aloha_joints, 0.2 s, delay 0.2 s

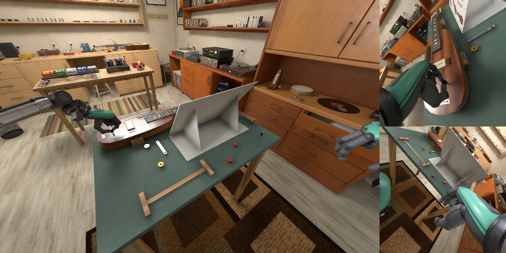R joints 73 112 -63 108 131 -69 -58, 362 -448 1011, 0 1 -100, 64 77 1, 42, tips 15 19 125, 24 75 126, 7 75 126, -10 40 66, -21 39 60. L joints 92 61 -89 70 111 -55 -43, 614 370 897, 1 4 -100, -73 68 2, 2, tips 18 -34 106, 18 -57 108, 6 -45 63, -10 -43 56, -22 -42 51. Torso joints 224. Base. Head 0 30. Camera 156 0 1290, 78 0 -62, 0 -100 0
[1.610, 1.069, -1.561, 1.215, 1.940, -0.954, -0.753, 0.02, 0.018, -0.034, 0.106, 0.018, -0.057, 0.108, 0.006, -0.045, 0.063, -0.010, -0.043, 0.056, -0.022, -0.042, 0.051, 1.280, 1.963, -1.091, 1.889, 2.295, -1.201, -1.005, 0.43, 0.015, 0.019, 0.125, 0.024, 0.075, 0.126, 0.007, 0.075, 0.126, -0.010, 0.040, 0.066, -0.021, 0.039, 0.060, 0.224, 0.000, 0.000, 0.000, 0.000, 0.524]

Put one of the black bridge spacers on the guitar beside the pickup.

[1.593, 1.064, -1.558, 1.207, 1.943, -0.942, -0.763, 0.00, 0.018, -0.036, 0.105, 0.019, -0.051, 0.105, 0.006, -0.045, 0.063, -0.010, -0.043, 0.056, -0.021, -0.041, 0.052, 1.280, 1.962, -1.091, 1.889, 2.295, -1.201, -1.005, 0.43, 0.015, 0.018, 0.125, 0.024, 0.075, 0.126, 0.007, 0.075, 0.126, -0.010, 0.040, 0.066, -0.021, 0.039, 0.059, 0.224, 0.000, 0.000, 0.000, -0.001, 0.524]
